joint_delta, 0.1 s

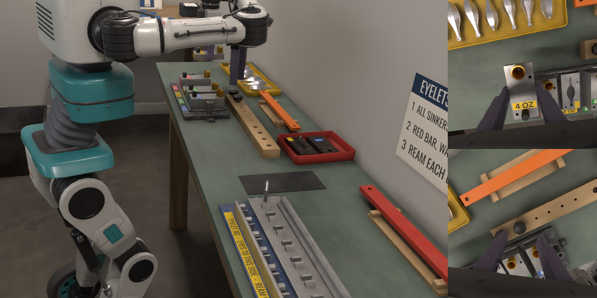R joints 94 18 -86 81 -87 96 -64, 502 -62 111, -1 0 -100, -80 -60 1, 57. L joints 108 31 -106 78 -74 87 25, 544 193 126, 1 1 -100, -33 -95 -1, 50. Torso joints 352. Base. Camera -329 -1246 566, 50 74 -44, 84 -53 6

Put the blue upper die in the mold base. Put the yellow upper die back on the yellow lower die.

R502455491343485493647500 L515488514613510488623490 B500500500
